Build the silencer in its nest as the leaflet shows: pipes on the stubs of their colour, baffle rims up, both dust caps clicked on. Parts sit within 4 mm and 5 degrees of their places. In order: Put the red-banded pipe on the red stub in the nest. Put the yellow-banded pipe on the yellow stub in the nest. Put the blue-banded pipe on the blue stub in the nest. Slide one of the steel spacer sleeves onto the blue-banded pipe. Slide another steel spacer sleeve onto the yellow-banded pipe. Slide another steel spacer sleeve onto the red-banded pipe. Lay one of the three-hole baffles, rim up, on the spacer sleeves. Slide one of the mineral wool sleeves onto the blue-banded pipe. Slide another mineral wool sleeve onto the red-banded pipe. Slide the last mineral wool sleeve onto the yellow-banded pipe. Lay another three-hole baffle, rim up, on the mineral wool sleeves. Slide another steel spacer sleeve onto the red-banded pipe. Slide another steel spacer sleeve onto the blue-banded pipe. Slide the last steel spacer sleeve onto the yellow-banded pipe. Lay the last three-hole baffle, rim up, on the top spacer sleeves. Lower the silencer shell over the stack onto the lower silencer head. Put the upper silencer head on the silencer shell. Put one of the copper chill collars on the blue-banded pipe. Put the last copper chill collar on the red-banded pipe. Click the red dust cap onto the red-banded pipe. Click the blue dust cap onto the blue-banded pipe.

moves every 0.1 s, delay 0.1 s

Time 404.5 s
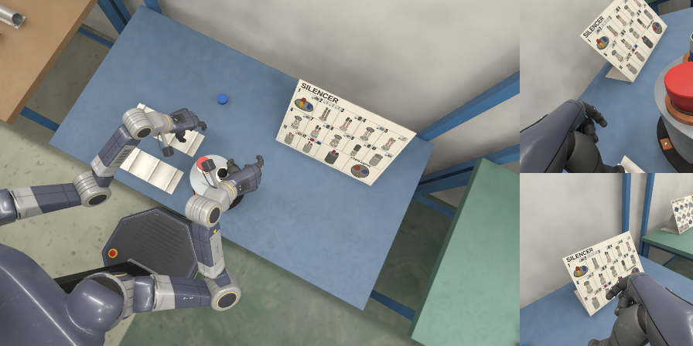C580 R489730302491576564599500514044t515507625i515587626m506544574r490540566l479539560e472745208 L443764332504600494416500446042t515492625i515414625m506457574r490459565l478461560e366754283

B509500500
B520500500
B531500499
B540500499
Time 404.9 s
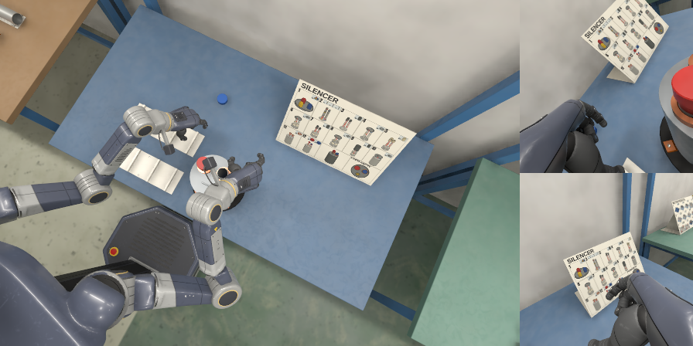C580 R491729304491576564599500514044t515507625i515587626m506544574r490540566l479539560e474745212 L445764335505600494416501446042t515492625i515414625m506457574r490459565l478461560e368754286

B546500500
B548500500
B547500499
B544500499
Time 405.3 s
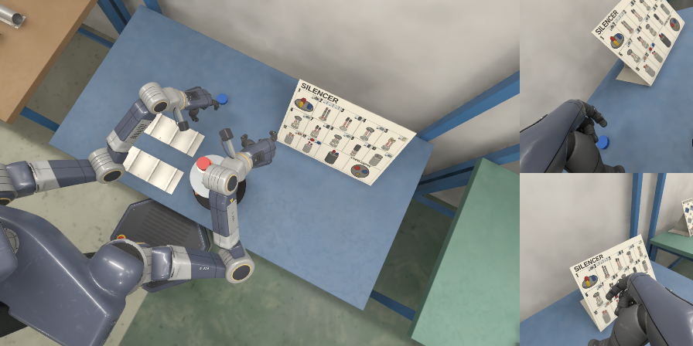C580 R500731323491577564599500513044t515507625i515587626m506544574r490540566l479539560e483745229 L455765354504600493416500447042t515492625i515414625m506457574r490459565l478461560e377753304

B537500499
B527500500
B516500500
hold
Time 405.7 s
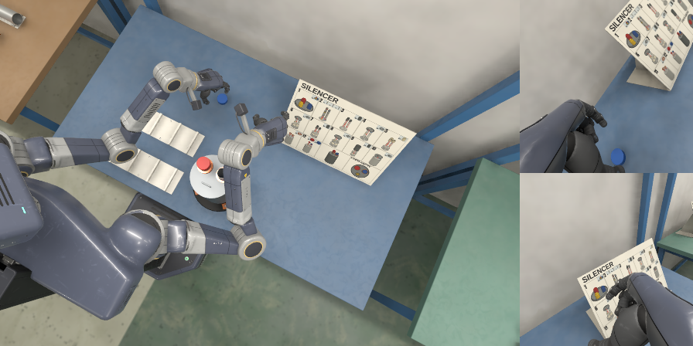C580 R508731338491577564599500513044t515507625i515587626m506544574r490540566l479539560e490745243 L463765368504600493415500447042t515492625i515414625m506457574r490459565l478461560e385754318

hold
hold
hold
hold
